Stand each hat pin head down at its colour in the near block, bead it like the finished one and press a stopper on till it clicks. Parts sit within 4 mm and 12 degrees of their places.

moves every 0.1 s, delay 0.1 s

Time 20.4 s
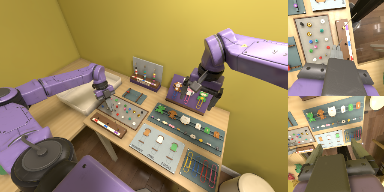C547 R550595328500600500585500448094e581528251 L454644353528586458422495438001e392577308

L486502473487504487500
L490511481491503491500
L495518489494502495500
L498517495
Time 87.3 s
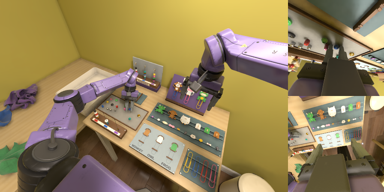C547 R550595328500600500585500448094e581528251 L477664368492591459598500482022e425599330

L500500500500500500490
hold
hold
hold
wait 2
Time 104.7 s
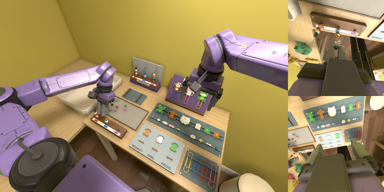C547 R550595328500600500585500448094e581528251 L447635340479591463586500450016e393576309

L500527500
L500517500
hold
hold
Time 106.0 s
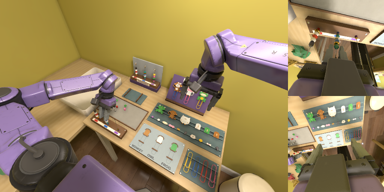C547 R550595328500600500585500448094e581528251 L447644340479591464586500450022e393577310

L512501537
L508506547
L499513553e526509524
L491518556e526511522
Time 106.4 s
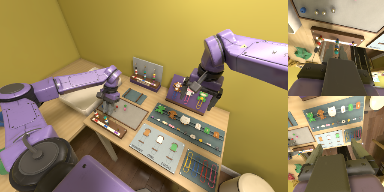C547 R550595328500600500585500448094e581528251 L451644351479591463587500450022e400579317

L486522557
L485523557
L485523557
L486521554
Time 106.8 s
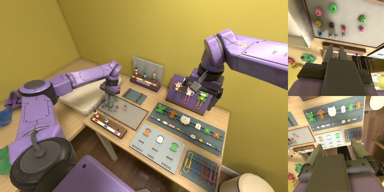C547 R550595328500600500585500448094e581528251 L447651371479590463587499450022e410582325

L488517545
L491513534
L494508519
hold
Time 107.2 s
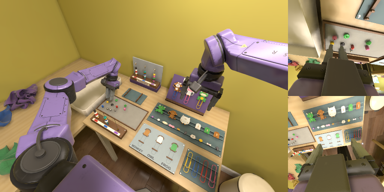C547 R550595328500600500585500448094e581528251 L442657387479590463587499450022e423586332

hold
hold
hold
L500506501
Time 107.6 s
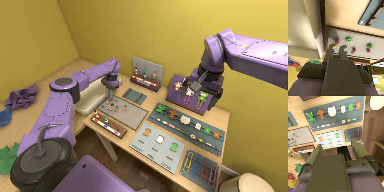C547 R550595328500600500585500448094e581528251 L442658389479591464586500450022e426586333

L500513500
L500517500
L500515499
L500509500
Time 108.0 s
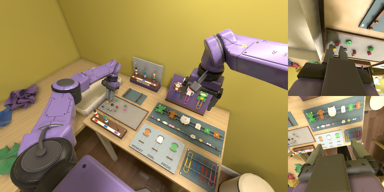C547 R550595328500600500585500448094e581528251 L442662389479591464586500450022e427588333

hold
L500501499
hold
L500500500500500500490
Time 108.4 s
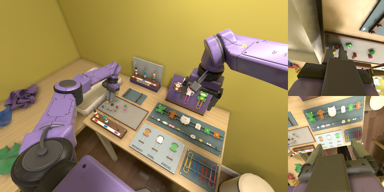C547 R550595328500600500585500448094e581528251 L442664389479591464586500450022e428589333

hold
hold
hold
L502493497500500500495
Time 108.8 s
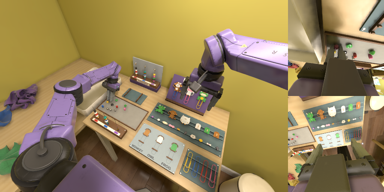C547 R550595328500600500585500448094e581528251 L442664389479591464586500450015e428589333

L505481493
L509465488
L512452483
L514444479
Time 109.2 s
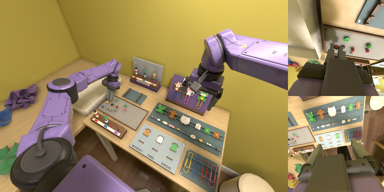C547 R550595328500600500585500448094e581528251 L444657387479591464586500450015e424586332

L515442476
L517446470
L519452462
L520463453
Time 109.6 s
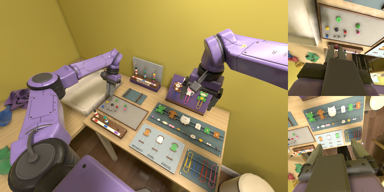C547 R550595328500600500585500448094e581528251 L449637378479591465586501450015e415578329

L521475446
L521487441
L520495438
L520500438
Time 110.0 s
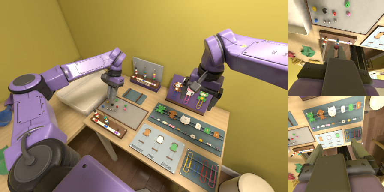C547 R550595328500600500585500448094e581528251 L457629359479591465586501449015e407575324

L519501438
L517501445
L514501455
L509501471
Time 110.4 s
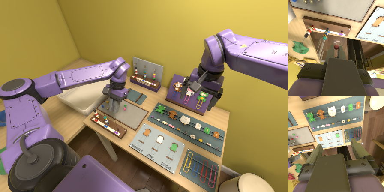C547 R550595328500600500585500448094e581528251 L463629339478591464586501449015e401576319

L505501485
hold
hold
hold
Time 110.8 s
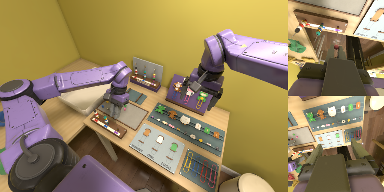C547 R550595328500600500585500448094e581528251 L465629333479591464586500450015e400576318

L498500496
L495500492
L494501490
L495502492
L498503496
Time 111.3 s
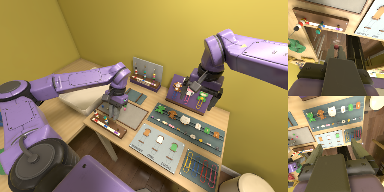C547 R550595328500600500585500448094e581528251 L464629331479591464586500450015e399576316

L499505498
Re500500499 L500508500e500505500
L500511500e500507499
Re499500500 L500515500e501513500
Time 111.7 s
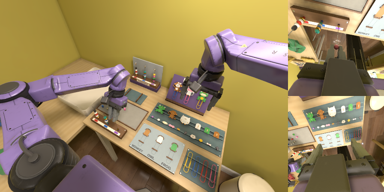C547 R550595328500600500585500448094e581528251 L463631330479591464586500450015e398577316

Re499499500 L500518500e501516500
L500522500e502519499
L500527500e502523498
L500535499e502526497
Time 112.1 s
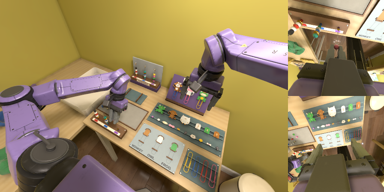C547 R550595328500600500585500448094e581528251 L463637330479591463586500450015e399582316

L500542499e503529496
L500541499e503528495
L500534500e503522496
L500521500e502513497
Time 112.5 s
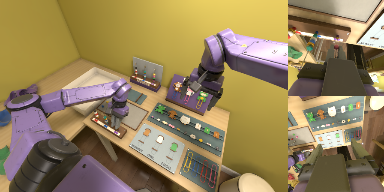C547 R550595328500600500585500448094e581528251 L463650330479590463586500450015e399591314

L500510500
hold
hold
hold
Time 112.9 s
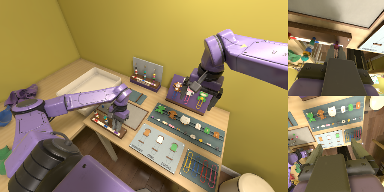C547 R550595328500600500585500448094e581528251 L463656330479591464586500450015e400595314

L500499500500500500510
hold
hold
hold
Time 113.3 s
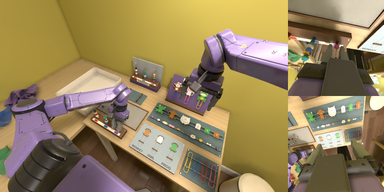C547 R550595328500600500585500448094e581528251 L463656330479591464586500450025e400595314

L503499504
L509498515e512505510
L511497528e517504515
L506497541e518500517
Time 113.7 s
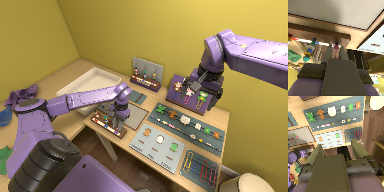C547 R550595328500600500585500448094e581528251 L465655333479591464586500450025e401596315

L494499549e515500513
L482503553e511498510
L473505553
L469506554
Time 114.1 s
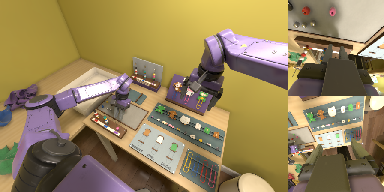C547 R550595328500600500585500448094e581528251 L462655350479590463587500450025e407596320

L468505554
L469505554
L472505549
L477504539
